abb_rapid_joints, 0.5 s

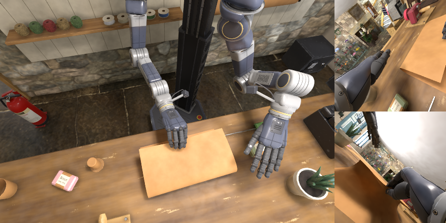R joints -25 20 -29 84 6 -19 -5, 461 245 988, 51 51 -69, 32 64 70, 0, tips 14 39 125, 21 50 126, 4 48 126, -12 47 122, -27 49 110. L joints 100 31 -45 118 47 -93 -13, 352 464 1035, 14 1 -99, -96 -23 -14, 30, tips 56 -104 74, 27 -143 97, 4 -153 102, -18 -145 98, -39 -121 88. Torso joints 641. Camera 660 306 1608, -41 -26 -87, -53 85 0
T_ROB_R: MoveAbsJ [-25.3,20.5,-28.5,83.8,5.6,-19.3,-5.0], vmax, fine, tool0;
T_ROB_R: g_MoveTo 0.0;
T_ROB_R: Set_thumb [14.3,39.5,125.0];
T_ROB_R: Set_index [20.8,50.1,125.6];
T_ROB_R: Set_middle [4.0,48.4,126.4];
T_ROB_R: Set_ring [-12.4,47.0,121.9];
T_ROB_R: Set_little [-27.3,48.9,109.7];
T_ROB_L: MoveAbsJ [99.7,30.7,-45.4,118.3,47.5,-93.5,-13.3], vmax, fine, tool0;
T_ROB_L: g_MoveTo 29.6;
T_ROB_L: Set_thumb [55.5,-103.8,74.1];
T_ROB_L: Set_index [26.7,-143.4,96.6];
T_ROB_L: Set_middle [4.1,-153.3,102.0];
T_ROB_L: Set_ring [-17.6,-144.6,97.8];
T_ROB_L: Set_little [-39.4,-121.1,87.7];
Set_torso [641.2];

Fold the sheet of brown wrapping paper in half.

T_ROB_R: MoveAbsJ [-15.3,13.3,-37.1,84.1,15.1,-12.3,-16.3], vmax, fine, tool0;
T_ROB_R: Set_thumb [15.8,53.8,120.3];
T_ROB_R: Set_index [19.9,40.6,122.4];
T_ROB_R: Set_middle [3.9,44.0,123.5];
T_ROB_R: Set_little [-27.2,48.9,109.7];
T_ROB_L: MoveAbsJ [87.3,20.6,-38.1,109.8,53.5,-85.2,-35.4], vmax, fine, tool0;
T_ROB_L: g_MoveTo 29.8;
T_ROB_L: Set_index [26.6,-143.4,96.6];
T_ROB_L: Set_middle [4.8,-152.7,102.2];
T_ROB_L: Set_little [-39.9,-122.8,85.2];
